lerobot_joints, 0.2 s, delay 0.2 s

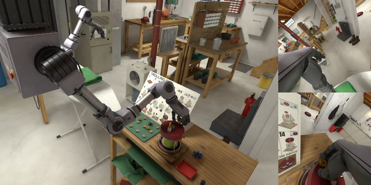R joints 25 16 87 -16 -93 54, 553 -468 161, 0 0 -100, 47 -88 -1, 32, tips 15 24 124, 23 70 125, 5 71 125, -11 40 66, -27 38 59. L joints 53 27 97 28 -112 3, 593 425 416, 0 0 -100, -100 0 0, 96, tips 15 12 123, 26 -105 124, 5 -106 125, -16 -106 122, -40 -102 103. Torso joints 804. Base. Camera -188 -869 805, 61 61 -51, 73 -68 7
{"right_j1.pos": 25.5, "right_j2.pos": 16.1, "right_j3.pos": 87.4, "right_j4.pos": -15.8, "right_j5.pos": -92.7, "right_j6.pos": 53.6, "right_grip.pos": 33, "right_thumb_x.pos": 14.8, "right_thumb_y.pos": 23.7, "right_thumb_z.pos": 124.2, "right_index_x.pos": 22.5, "right_index_y.pos": 70.1, "right_index_z.pos": 125.4, "right_middle_x.pos": 5.0, "right_middle_y.pos": 70.6, "right_middle_z.pos": 125.2, "right_ring_x.pos": -11.3, "right_ring_y.pos": 39.9, "right_ring_z.pos": 66.1, "right_little_x.pos": -27.1, "right_little_y.pos": 37.9, "right_little_z.pos": 59.5, "left_j1.pos": 52.9, "left_j2.pos": 27.1, "left_j3.pos": 96.7, "left_j4.pos": 28.2, "left_j5.pos": -111.9, "left_j6.pos": 3.3, "left_grip.pos": 100, "left_thumb_x.pos": 15.0, "left_thumb_y.pos": 12.0, "left_thumb_z.pos": 123.1, "left_index_x.pos": 25.9, "left_index_y.pos": -105.4, "left_index_z.pos": 124.4, "left_middle_x.pos": 5.0, "left_middle_y.pos": -106.2, "left_middle_z.pos": 125.3, "left_ring_x.pos": -16.1, "left_ring_y.pos": -106.4, "left_ring_z.pos": 121.7, "left_little_x.pos": -39.7, "left_little_y.pos": -102.0, "left_little_z.pos": 103.2, "t1.pos": 803.7, "forward.pos": 0.0, "left.pos": 0.0, "turn_left.pos": 0.0}

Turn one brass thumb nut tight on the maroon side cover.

{"right_j1.pos": 23.8, "right_j2.pos": 17.6, "right_j3.pos": 89.8, "right_j4.pos": -11.9, "right_j5.pos": -90.4, "right_j6.pos": 48.7, "right_grip.pos": 28, "right_thumb_x.pos": 14.8, "right_thumb_y.pos": 27.2, "right_thumb_z.pos": 124.2, "right_index_x.pos": 22.5, "right_index_y.pos": 67.6, "right_index_z.pos": 125.4, "right_middle_x.pos": 5.0, "right_middle_y.pos": 68.1, "right_middle_z.pos": 125.2, "right_ring_x.pos": -11.7, "right_ring_y.pos": 39.9, "right_ring_z.pos": 66.2, "right_little_x.pos": -27.5, "right_little_y.pos": 37.8, "right_little_z.pos": 59.6, "left_j1.pos": 52.9, "left_j2.pos": 27.1, "left_j3.pos": 96.8, "left_j4.pos": 28.2, "left_j5.pos": -111.9, "left_j6.pos": 3.3, "left_grip.pos": 100, "left_thumb_x.pos": 15.0, "left_thumb_y.pos": 11.9, "left_thumb_z.pos": 123.1, "left_index_x.pos": 25.9, "left_index_y.pos": -105.4, "left_index_z.pos": 124.4, "left_middle_x.pos": 5.0, "left_middle_y.pos": -106.2, "left_middle_z.pos": 125.3, "left_ring_x.pos": -16.1, "left_ring_y.pos": -106.4, "left_ring_z.pos": 121.7, "left_little_x.pos": -39.7, "left_little_y.pos": -102.0, "left_little_z.pos": 103.2, "t1.pos": 803.7, "forward.pos": 0.1, "left.pos": -0.2, "turn_left.pos": 0.0}
